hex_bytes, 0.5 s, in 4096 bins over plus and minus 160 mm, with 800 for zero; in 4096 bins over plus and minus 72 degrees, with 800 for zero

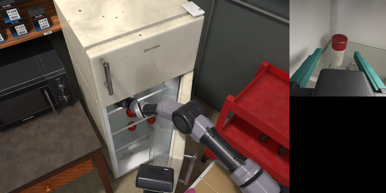R -175 1183 959, -65 32 69, 73 0 69, 78. Camera 1306, 0 78 62, 100 0 0

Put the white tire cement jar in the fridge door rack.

81C8159177E17FC80C06A
